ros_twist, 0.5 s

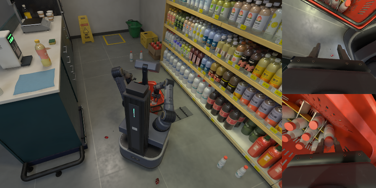R 508 73 277, 0 0 -100, -9 -100 0, 30. L 320 343 481, 0 0 -100, -50 -87 0, 58. Base. Camera -890 -362 1664, 68 31 -66, 42 -91 0

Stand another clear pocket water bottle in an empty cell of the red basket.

right_twist: {linear: {x: -0.002, y: 0.000, z: -0.061}, angular: {x: 0.00, y: 0.00, z: 0.01}}
right_gripper: {position: 0.042}
left_twist: {linear: {x: 0.000, y: 0.000, z: 0.000}, angular: {x: 0.00, y: 0.00, z: 0.00}}
left_gripper: {position: 0.058}
cmd_vel: {linear: {x: 0.000, y: 0.000}, angular: {z: 0.000}}
